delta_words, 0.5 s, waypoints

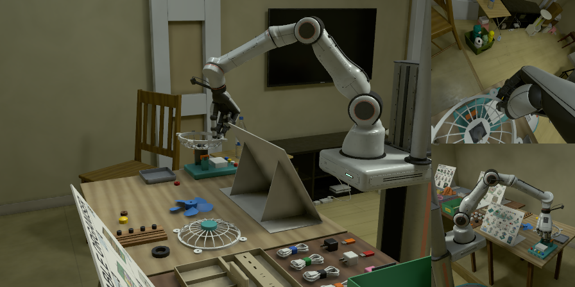R -2 472 1925, -21 94 -26, 56 34 76, 0, tips 21 55 176, 33 76 178, 9 75 178, -14 61 80, -31 59 72. Base. Camera 631, 0 26 97, 100 1 0

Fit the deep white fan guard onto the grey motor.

R up 4 away 1 tipaway 0t500515495i499494498m499493497r500500500l501500500 B500500500
